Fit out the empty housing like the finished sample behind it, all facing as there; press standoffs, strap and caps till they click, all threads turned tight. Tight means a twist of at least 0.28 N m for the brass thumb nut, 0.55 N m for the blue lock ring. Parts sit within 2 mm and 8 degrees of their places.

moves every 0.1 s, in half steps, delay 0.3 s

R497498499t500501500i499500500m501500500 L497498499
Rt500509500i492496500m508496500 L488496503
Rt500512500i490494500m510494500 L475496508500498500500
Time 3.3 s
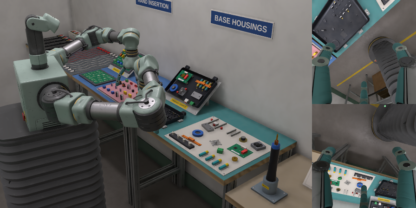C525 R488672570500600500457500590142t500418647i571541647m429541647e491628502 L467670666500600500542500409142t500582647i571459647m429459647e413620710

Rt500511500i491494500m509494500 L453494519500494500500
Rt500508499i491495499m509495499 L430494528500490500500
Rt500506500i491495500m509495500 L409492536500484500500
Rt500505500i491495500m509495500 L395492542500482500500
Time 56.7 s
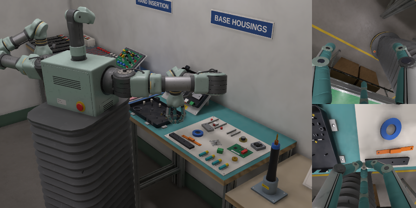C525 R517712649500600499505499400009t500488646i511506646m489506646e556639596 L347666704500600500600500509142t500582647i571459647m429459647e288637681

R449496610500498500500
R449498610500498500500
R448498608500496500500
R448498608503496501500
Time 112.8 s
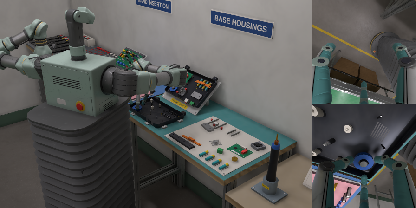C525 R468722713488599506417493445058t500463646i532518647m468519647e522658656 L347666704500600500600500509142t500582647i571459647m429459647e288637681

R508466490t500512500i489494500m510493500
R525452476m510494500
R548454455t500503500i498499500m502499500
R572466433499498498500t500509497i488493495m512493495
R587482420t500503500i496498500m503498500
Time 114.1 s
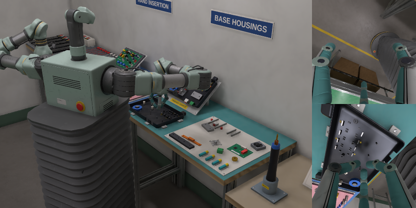C525 R502713682490599505418495443025t500479646i517510646m483510646e549649621 L347666704500600500600500509142t500582647i571459647m429459647e288637681

R596498412498498497500
R596498412498498497500
R596498412498498497500
R596498412498498497500
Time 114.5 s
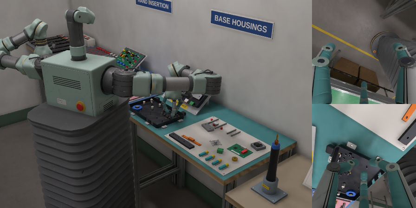C525 R523713663493600504419496442030t500477647i520511647m480511646e555646600 L347666704500600500600500509142t500582647i571459647m429459647e288637681

R596498412498498497500
R596500412498498497500
R596500412498498497500
R595498413498498497500
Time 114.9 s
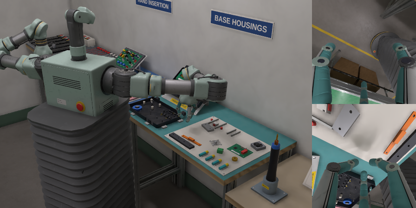C525 R541713647494600503419497441030t500477647i520511647m480511646e556643579 L347666704500600500600500509142t500582647i571459647m429459647e288637681

R595498413498498497500
R595498413498496497500
R596498412
R595496413498498497500
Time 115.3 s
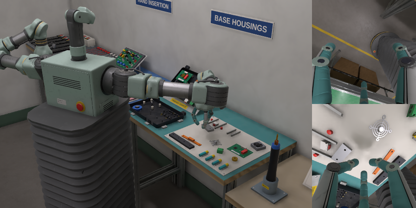C525 R557713633496600502420498440030t500477647i520511647m480511646e553641562 L347665704500600500600500509142t500582647i571459647m429459647e288637681

R595496413500498496500
R595498413500498496500
R595500413498498497500
R593502414498498497500
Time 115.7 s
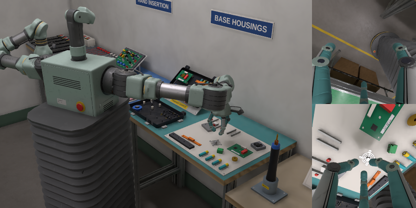C525 R575713617497600501421499439030t500477647i520511647m480511646e550639552 L347665704500600500600500509142t500582647i571459647m429459647e288637681

R581516426498498497500
R565530438
R537540461
R517536482
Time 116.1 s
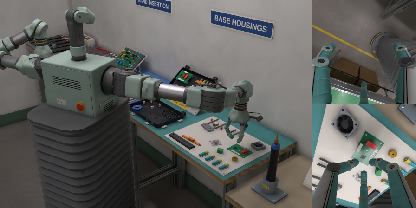C525 R592714601499600501422499438030t500477647i520511647m480511646e548639549 L347665704500600500600500509142t500582647i571459647m429459647e288637681

R502522496
hold
hold
hold
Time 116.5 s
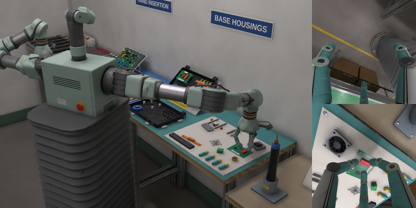C525 R598721596499600500422499438030t500477647i520511647m480511646e549640550 L348665704500600500600500509142t500582647i571459647m429459647e288637681

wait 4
R497496502
hold
hold
R499498498
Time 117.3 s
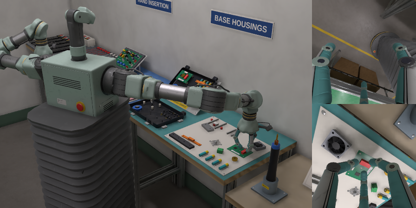C525 R598721596499600500422500438030t500477647i520511647m480511646e549640550 L347665704500600500600500509142t500582647i571459647m429459647e288637681

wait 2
R496504498499500498500
R496512498
R496518498
R497518499
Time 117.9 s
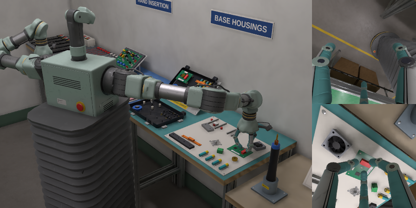C525 R597722596500600500422500438030t500477647i520511647m480511646e549640550 L347665704500600500600500509142t500582647i571459647m429459647e288637681

R497512499
hold
hold
hold
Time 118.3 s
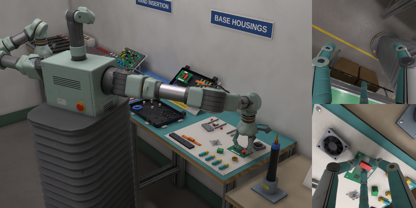C525 R597725596500600500422500438030t500477647i520511647m480511646e549641551 L347665704500600500600500509142t500582647i571459647m429459647e288637681

Rt500505500i495497500m504498500
hold
Rt500505500i495497500m504498500
Rt500505500i495497500m504498500
Rt500505500i495497500m504498500
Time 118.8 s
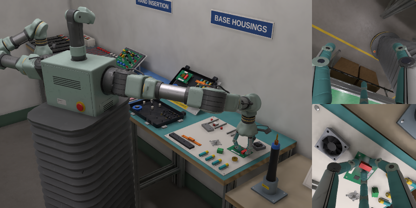C525 R597726596500600500422500438023t500480647i517510647m483510647e549641551 L347665704500600500600500509142t500582647i571459647m429459647e288637681

Rt500505500i495497500m504497500
Rt500502499i496498498m503498498
Rt500508496i488493493m511494494
Rt500514492i481489487m518490488
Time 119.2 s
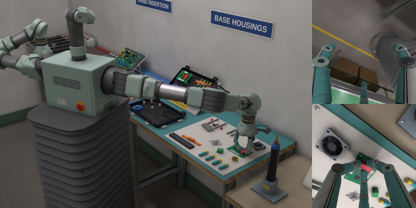C525 R597725596500600500422500438015t500485647i513507648m485508647e549641551 L347665704500600500600500509142t500582647i571459647m429459647e288637681

Rt500516491i480489486m520489487
R499490498t500514492
R499478498
R495460503i481490488
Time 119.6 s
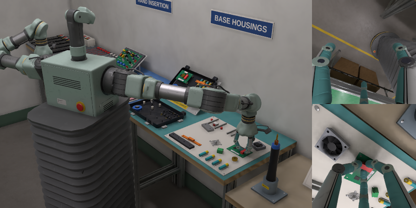C525 R597726596500600500422500438011t500487646i511506646m487507646e549641551 L347665704500600500600500509142t500582647i571459647m429459647e288637681

R488442512
R470440532
R447450560
R427468584
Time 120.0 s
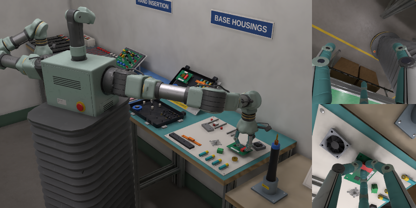C525 R596718597500600500422500438011t500487645i511506646m487507646e548640549 L348665704500600500600500509142t500582647i571459647m429459647e288637681

R418484596
R414492601500502500500
R412498597e521506550
R412498597e523504561
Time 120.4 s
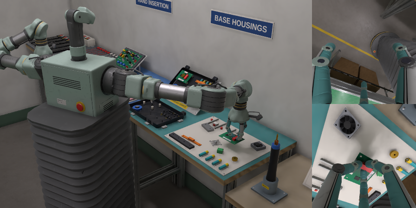C525 R583713613500600499422500438011t500487645i511506646m487507646e549639552 L347665704500600500600500509142t500582647i571459647m429459647e288637681

R413496596e522502568
R414498598
R414496598501502502500m520491489
R414498598
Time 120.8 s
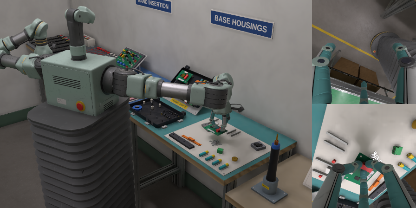C525 R567713631501600499421500438011t500487645i511506646m487507646e553640562 L347666704500600500600500509142t500582647i571459647m429459647e288637681

R413498596
R413498596
R413496596
R413496596
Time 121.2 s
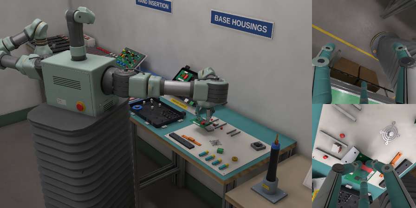C525 R551713650500600499421500439011t500487645i511506646m487507646e556643579 L347666704500600500600500509142t500582647i571459647m429459647e288637681

R414498598503502501500
R414498598
R416498597
R415496595
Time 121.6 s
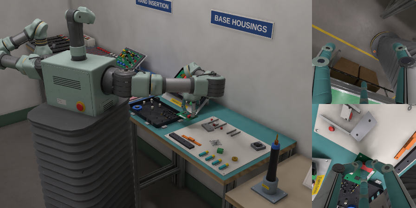C525 R535713669500600500420500440011t500487645i511506646m487507646e556645599 L347666704500600500600500509142t500582647i571459647m429459647e288637681

R415496595500502500500e457502622
R414496598
R416498597
R415498595
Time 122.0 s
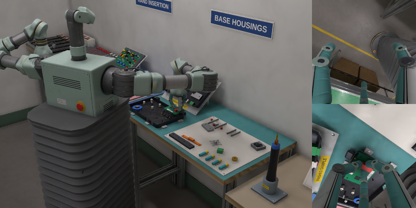C525 R521713685500600500420500440011t500487645i511506646m487507646e550647621 L347666704500600500600500509142t500582647i571459647m429459647e288637681

R415496595t500513493i480491487m520491487
R419498591
R428502583
R445510563
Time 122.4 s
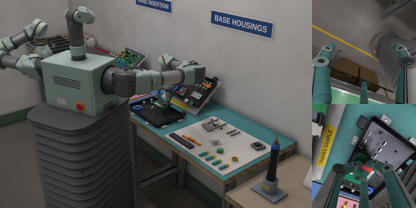C525 R505713704500600499420500441011t500487645i511506646m487507646e538648642 L347666704500600500600500509142t500582647i571459647m429459647e288637681

R466518537
R486520515
R497512502503502501500
hold
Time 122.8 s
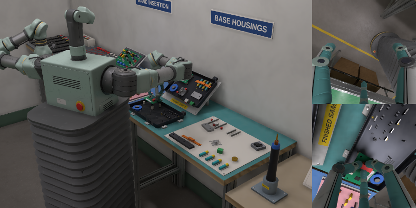C525 R494715717500600499420499441011t500487645i511506646m487507646e526649655 L347666704500600500600500509142t500582647i571459647m429459647e288637681

hold
R501496497500500500500
hold
hold
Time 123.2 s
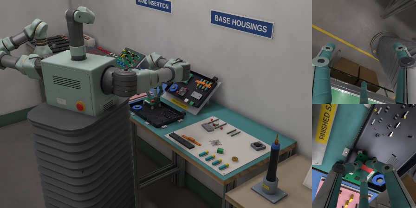C525 R493717718500600500419500441011t500487645i511506646m487507646e526650655 L347666704500600500600500509142t500582647i571459647m429459647e288637681

R503498501498498501500
R504498502497496499500
R504500502497496499500
R503502501
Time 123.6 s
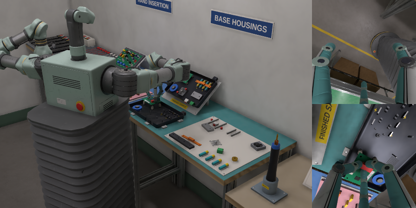C525 R493717718500600500419499441011t500487645i511506646m487507646e526650655 L347666704500600500600500509142t500582647i571459647m429459647e288637681

R502506499
R501512497
R501516497
R500518496
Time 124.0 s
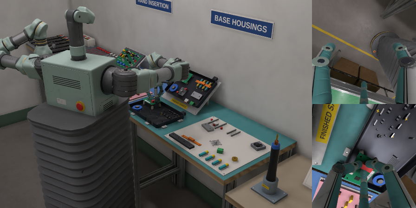C525 R494718719500600498420499440011t500487645i511506646m487507646e524650656 L347666704500600500600500509142t500582647i571459647m429459647e288637681

R500516496i478492487m519492490
hold
hold
R500508496
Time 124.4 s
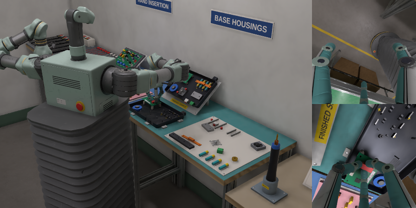C525 R494719719500600499420499440011t500487645i512506646m488507644e524651656 L347666704500600500600500509142t500582647i571459647m429459647e288637681

R501502495
R500494496
R500486496
R499486494
hold
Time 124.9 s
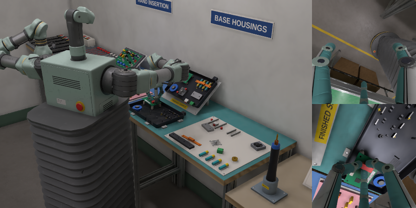C525 R494718719500600499420499440011t500487645i512506646m488508645e525651656 L347666704500600500600500509142t500582647i571459647m429459647e288637681

hold
Rt500512494i478491486m519490489
hold
hold
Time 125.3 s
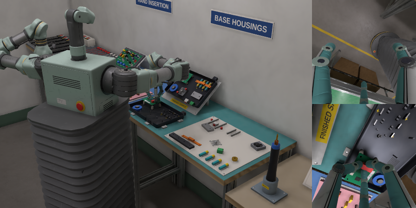C525 R494717718500600498420499440011t500488645i512507646m487508646e525650656 L347666704500600500600500509142t500582647i571459647m429459647e288637681

hold
hold
R502498496m520491488
hold
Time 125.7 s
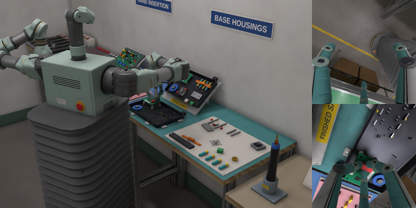C525 R494717718500600498420499440011t500488645i511507646m487508646e525650656 L347666704500600500600500509142t500582647i571459647m429459647e288637681

hold
hold
R502498496499498503500
R503498498
hold
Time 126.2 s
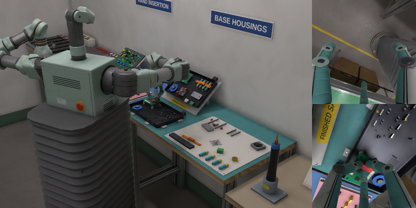C525 R494717718500600498420499440011t500488645i511507646m487508646e525650656 L347666704500600500600500509142t500582647i571459647m429459647e288637681

R502500499
R501506497
R501510497
R501512497
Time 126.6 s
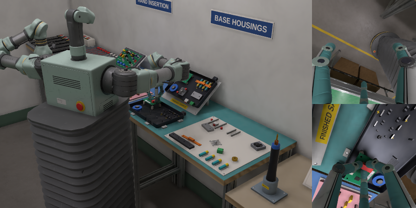C525 R494717718499600498421498439011t500488645i511507646m487508646e525650656 L347666704500600500600500509142t500582647i571459647m429459647e288637681

R501510497
R500508496t500511494i478491486m521492488
R501506497
hold
